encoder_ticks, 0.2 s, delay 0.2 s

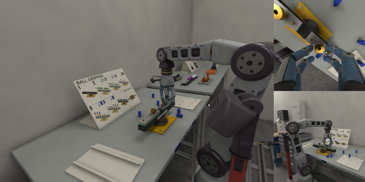R joints 19 -17 110 0 86 26, 587 -97 116, 0 0 -100, 70 -72 0, 30, tips 18 -23 147, 18 23 146, -18 23 146, -18 -23 147. Torso joints 113. Base. Camera 254 590 424, 59 -75 -30, -80 -60 -8
2269,1859,3302,2049,3032,2348,30,18,-23,147,18,23,146,-18,23,146,-18,-23,147,113,0,0,2048

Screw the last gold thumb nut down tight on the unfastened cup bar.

2267,1885,3281,2048,3027,1733,30,18,-23,147,18,23,146,-18,23,147,-18,-23,147,113,0,0,2048
